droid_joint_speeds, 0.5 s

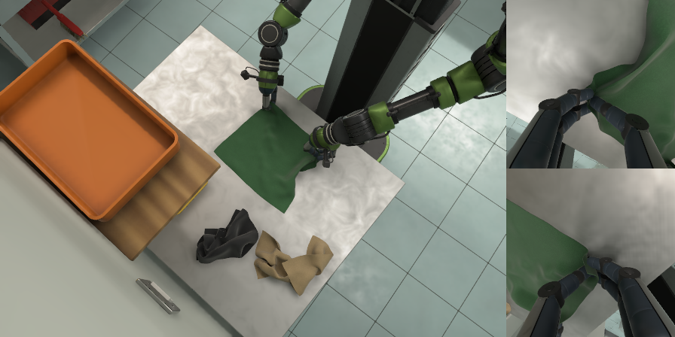R joints 8 -37 92 81 -33 83, 254 -149 844, 21 22 -95, -85 -44 -29, 0, tips 0 -4 145, 12 3 146, -12 5 147. L joints -33 -26 93 26 -29 138, 276 71 843, 6 0 -100, 57 -82 3, 0, tips 0 8 144, 12 -4 146, -12 -3 146. Torso joints 842. Base. Camera 729 210 2141, -21 -19 -96, -66 75 0

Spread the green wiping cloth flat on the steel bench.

[0.00, 0.01, 0.00, 0.00, 0.00, 0.00, 1.00, 0.000, 0.000, 0.000, 0.000, 0.000, 0.000, 0.000, 0.000, 0.000, -0.01, 0.01, 0.00, -0.01, 0.00, 0.01, 1.00, 0.000, 0.000, 0.000, 0.000, 0.000, 0.000, 0.000, 0.000, 0.000, 0.000, 0.000, 0.000, 0.000]
